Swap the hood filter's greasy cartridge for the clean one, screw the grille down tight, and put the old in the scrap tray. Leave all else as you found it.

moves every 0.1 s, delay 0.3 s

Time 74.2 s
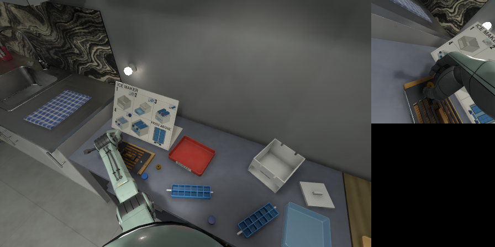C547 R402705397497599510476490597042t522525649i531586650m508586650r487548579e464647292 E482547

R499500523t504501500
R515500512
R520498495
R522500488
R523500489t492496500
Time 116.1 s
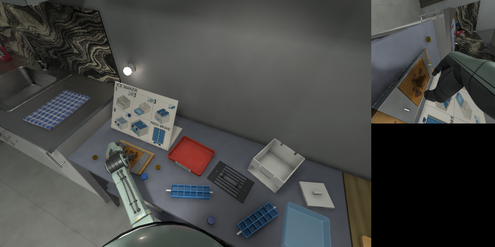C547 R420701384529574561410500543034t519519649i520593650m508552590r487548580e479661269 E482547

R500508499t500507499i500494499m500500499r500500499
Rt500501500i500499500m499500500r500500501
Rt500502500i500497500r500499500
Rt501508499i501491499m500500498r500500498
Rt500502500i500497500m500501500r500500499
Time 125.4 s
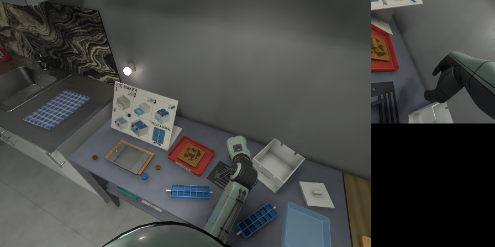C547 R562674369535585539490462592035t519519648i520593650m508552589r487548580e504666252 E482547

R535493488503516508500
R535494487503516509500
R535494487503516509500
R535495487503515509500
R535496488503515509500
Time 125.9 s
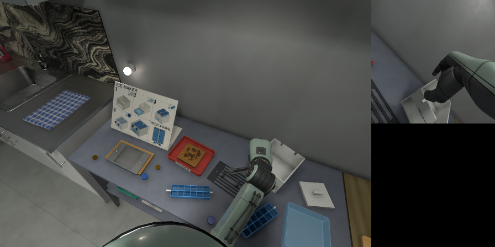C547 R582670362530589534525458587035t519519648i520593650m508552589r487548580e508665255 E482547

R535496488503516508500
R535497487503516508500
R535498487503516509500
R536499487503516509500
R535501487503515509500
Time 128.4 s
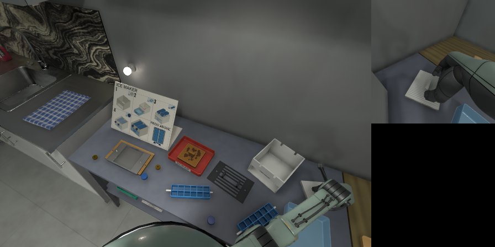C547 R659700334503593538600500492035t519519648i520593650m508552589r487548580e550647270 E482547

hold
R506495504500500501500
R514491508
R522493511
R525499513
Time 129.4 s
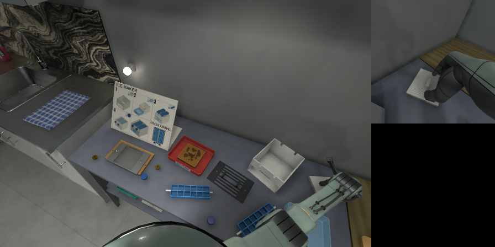C547 R671699341502593537600501492035t519519648i520593650m508552589r487548580e563634277 E482547

R501502501
R500502500
hold
hold
hold
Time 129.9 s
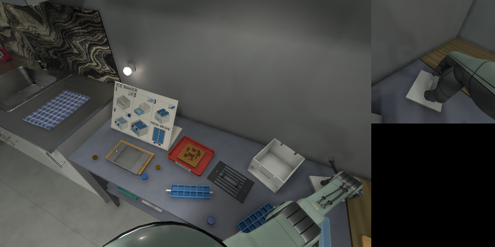C547 R674701342502593538600500492035t519519648i520593650m508552589r487548580e568627280 E482547

hold
R500505500e501503501
R500512500e501511501
R500516500e500517500
R500513501e500515500
R500506500e500508500
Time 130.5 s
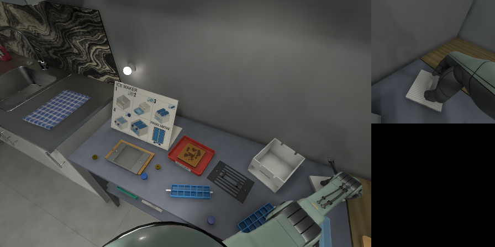C547 R674702342503593537600500492035t519519648i520593650m508552589r487548580e569626280 E482547

hold
hold
hold
hold
R502502501t500502500i500499500
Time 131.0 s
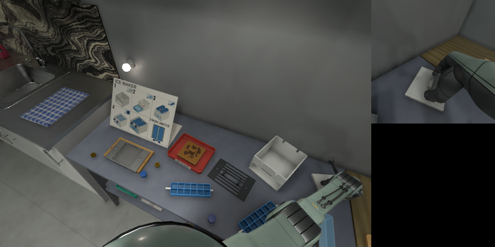C547 R674701342503593538600500492035t519519648i520593650m508552589r487548580e568627280 E482547

R504504501t500501500
R503504501t500506500i500495500m500500499r500500499
R501503500t500501500i500499500m500500501r500500501
R500501500t500501500i500499500r500500501
Rt501508499i501492499m500500499r500500499
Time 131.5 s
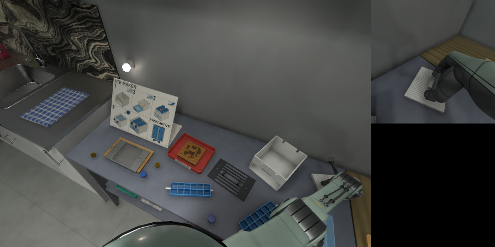C547 R675703342503593538600500492034t519520648i520592650m508552589r487548580e570624281 E482547

R499500500t500501500i500498500m500501500r500500499
Rt500502500i500497500
Rt500507499i500493499m500500498r500500498
Rt500502500i500497500m500500501r500500501
Rt500503500i500496500m500500501
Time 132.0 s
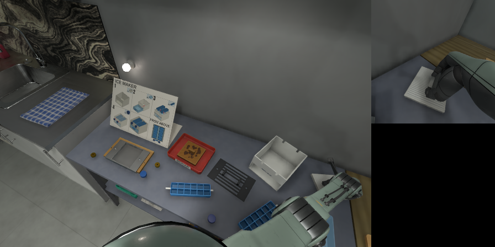C547 R675703342503593537600500492024t520526648i520586650m508552589r487548579e571622281 E482547

Rt500502500i500497500m500500501r500500501
Rt501510499i501490498m500500497r500500497
Rt501517497i502484496m500499496
Rt501517496i502484496m500500496r500500496
Rt501518495i503481495m500500496r500500497
Rt501518496m500500496r500500497
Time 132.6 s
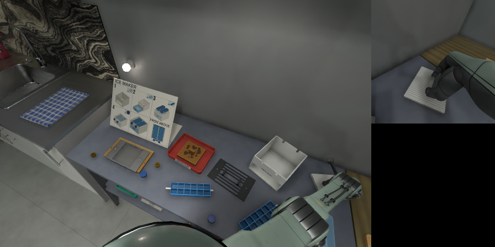C547 R675703342503593537600500492020t520529648i520583650m508552588r487548578e571622281 E482547

Rm500500496r500500497
Rm500500496r500501497
hold
Rm500500496r500501497
R500495500e500495500
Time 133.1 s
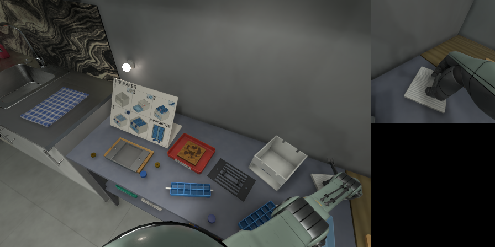C547 R675703342503593537600500492019t519530648i520582650m508552582r487548573e571622281 E482547

R500488500m500501497r500501497e500488500
R500483500e500483500
R499486500e500485500
R499493500m500501499r500501499e500492500
Re500498500
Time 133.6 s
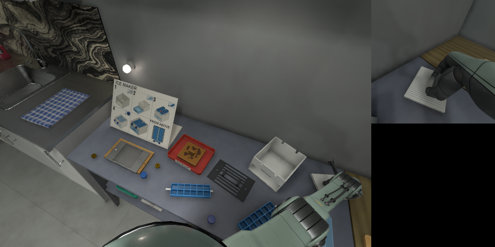C547 R675703342503593538600500492019t519530648i520582650m508553576r486550569e571623281 E482547

hold
hold
hold
R500489499
R499478499
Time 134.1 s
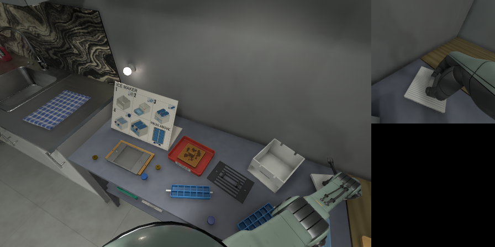C547 R674704342503593537600500492020t519530648i520582650m508554575r486551567e571622281 E482547

R495472500500498500500
R492470500500497500500
R491469500500497500500
R486468500500496500500
R480466501500494501500
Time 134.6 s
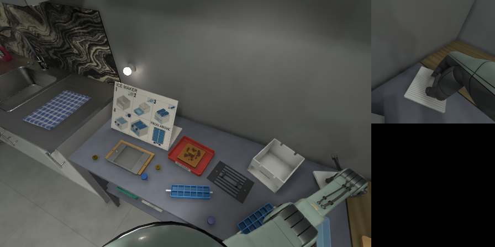C547 R673694342502593538600500494020t519530648i520582650m508554575r486551567e567629279 E482547

R475466501500492501500
R468466501500489500500
R462469501500487501500t502518496
R458472502500486501500
R455476503500485501500
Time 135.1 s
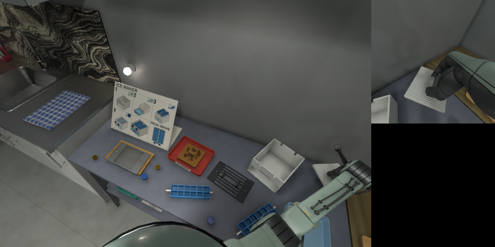C547 R663676342499593537600500504020t519530648i520582650m508554575r486551567e560638275 E482547

R452480504500485501500
R451483505500484501500
R450486505500483502500
R450488505500483502500
R450491506500483501500
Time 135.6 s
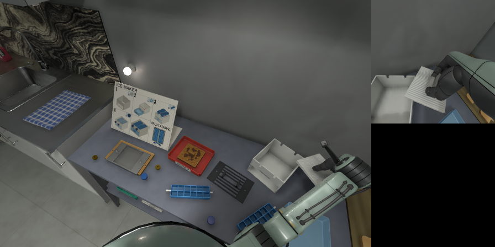C547 R640663343490593536596499528020t519530648i520582650m508554575r486551567e550647271 E482547

R449493507500483501500
R448494507500483502500
R448496507500483502500
R449497508500483501500
R449499508500483501500
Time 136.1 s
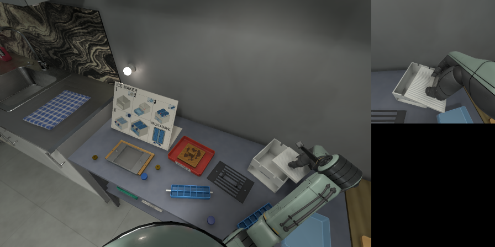C547 R609656346479593530581500558020t519530648i520582650m508554575r486551567e540653269 E482547

R448500508500483501500
R448501509500483501500
R448502510500483502500t503519496
R448502510500483502500
R448503510500483501500
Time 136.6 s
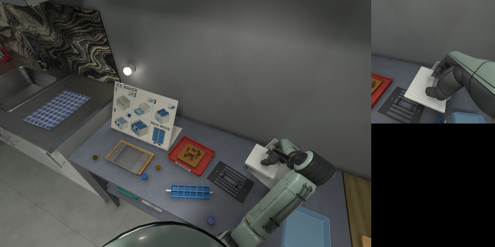C547 R583655349471593523562500579020t519530648i520582650m508554575r486551567e531657268 E482547

R448504511500484501500
R448506511500484501500
R449506511500483501500
R449506511500483501500
R449507512500484501500
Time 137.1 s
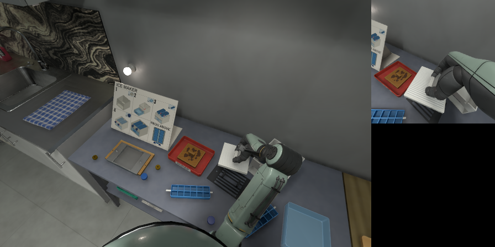C547 R551657354465593511532501595020t520530649i520582650m508554575r486551567e522660268 E482547

R448508512500484501500
R448509512500484501500
R449509513500484501500
R450510513500484501500
R450510513501484501500
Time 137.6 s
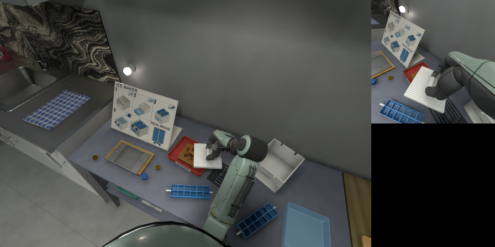C547 R525660358463593500504501600020t520530649i520582650m508554575r486551567e514661270 E482547

R449511514501484501500
R449512514500484501500
R449512514500485501500
R450513514501485501500
R450514515501485501500
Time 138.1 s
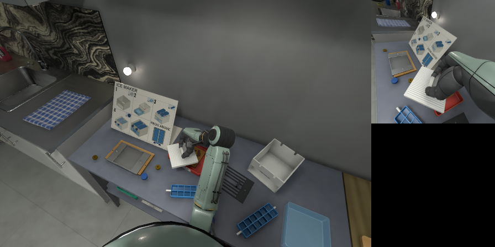C547 R494666365465593487470501595020t520530649i520582650m508554575r486551567e508661274 E482547

R450514515500485501500
R450515515500485501500
R451517516501485500500
R451518516501485500500
R451518516501486501500
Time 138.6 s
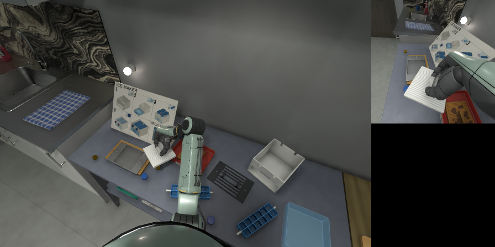C547 R469673371469592478445502584020t520530649i520582650m508554575r486551567e501658283 E482547

R453519516501486501500t501518495i502482496
R456521515501487500500
R459521514501488500500
R465520512501490501500
R471519511501492501500
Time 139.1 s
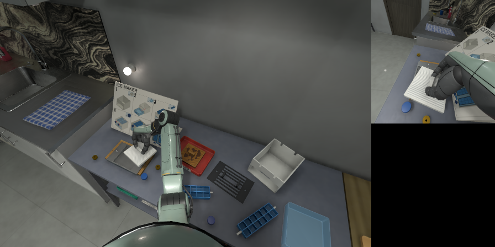C547 R440684379477592469422502562020t520530649i520583650m508554575r486551567e491650297 E482547

R475520510501493500500
R480519509501494500500
R486518507501496500500
R492513504
R497508501
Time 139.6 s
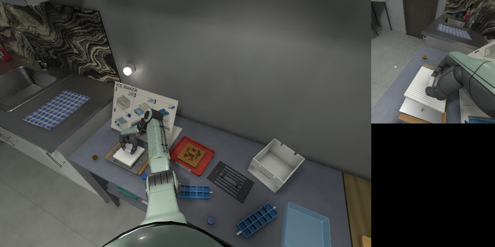C547 R425694385483592466412501548019t520530648i520583650m508554575r486551567e482639310 E482547

R500505500500500500500
R500503500
hold
hold
R500500500
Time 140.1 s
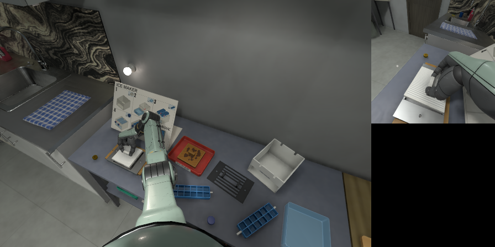C547 R420701386484592465410501544019t520530648i520583650m508554575r486551567e479633315 E482547

hold
R501501500501500501500
R501506500502499502500
R502509500502498502500
R501509500
R500509500
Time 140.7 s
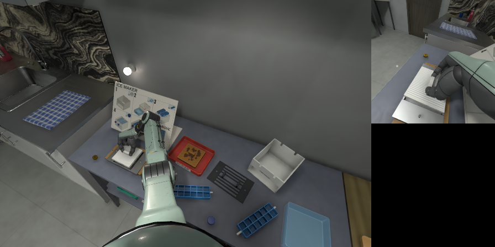C547 R420702386484593466410500544019t520530648i520583650m508554575r486551567e479633315 E482547

R500510500
R500510499
R500509500
R500506500t500518496i503481495
R501502500
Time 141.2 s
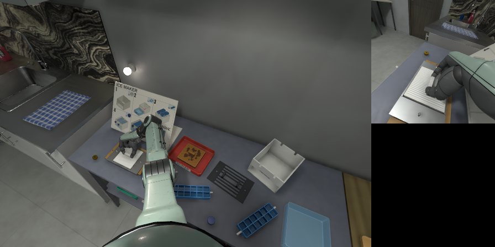C547 R421707386483593467409498542019t520530648i520583650m508554575r486551567e479631317 E482547

R500500500
hold
hold
hold
Rt500512497i502487497
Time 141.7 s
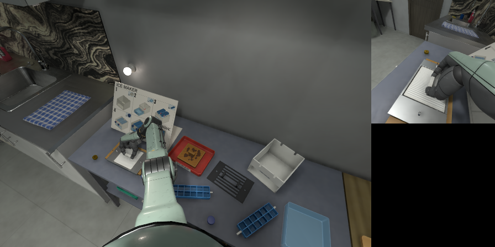C547 R421709387483593467409498542019t520530648i520583650m508554575r486551567e479630318 E482547

Rt500503500i500497500
Rt500499500i500501500
hold
Rt500499500i500501500
hold
Rt500496500i500503500
Rt500492500i500507500m500499505r500498504
Rt500491500i500506500m500498509r500497507
